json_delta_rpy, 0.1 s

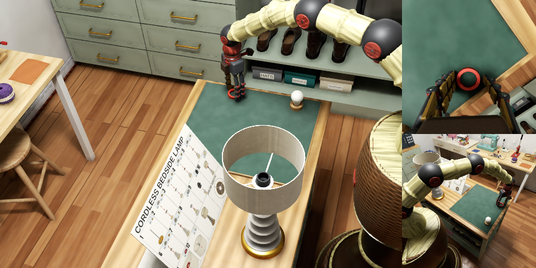R 681 -403 32, 0 1 -100, 69 -73 -1, 66. Base. Camera 385 994 1383, 21 -63 -75, -97 -21 -9

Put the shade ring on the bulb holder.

{"arm": {"grip": 0.39}}
